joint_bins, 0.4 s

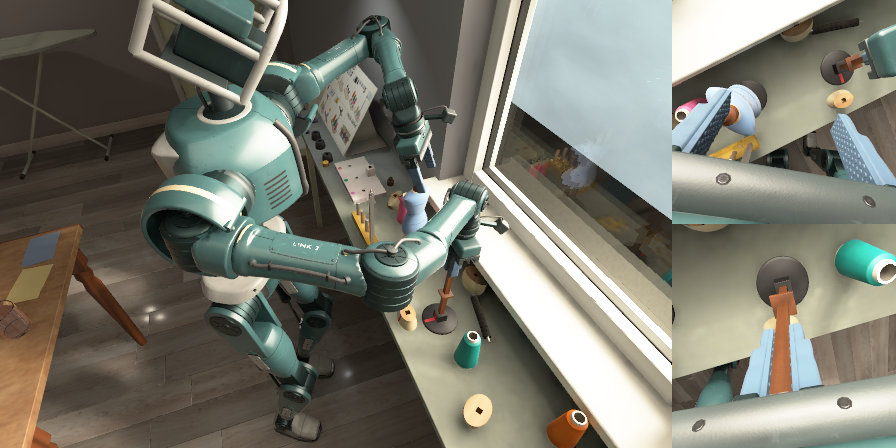R joints 85 6 -100 72 -92 83 43, 486 6 202, -3 -8 -100, 41 -91 6, 11. L joints 107 52 -100 130 -98 79 68, 408 164 350, 34 -6 -94, -17 -98 0, 90. Torso joints 486. Base. Camera 391 -597 941, -20 68 -71, 98 20 -8

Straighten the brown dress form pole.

128 138 129 143 125 121 132 0 128 128 128 128 128 128 128 208 128 128 128 128
